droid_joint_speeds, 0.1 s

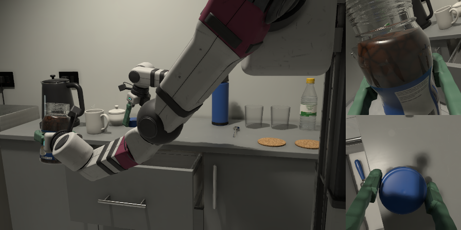R joints 35 29 60 20 -78 -157, 561 -448 870, 32 -14 -94, -44 -90 -2, 64. L joints 36 -9 30 -61 34 -142, 622 -39 919, 71 -70 -8, -71 -69 -18, 78. Torso joints 803. Camera 81 684 1157, 26 -94 -21, -96 -26 -2

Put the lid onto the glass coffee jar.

[0.03, -0.17, 0.72, 0.00, -0.58, 0.10, 0.45, -0.01, 0.00, 0.02, -0.02, -0.01, 0.01, 0.31, 0.000]
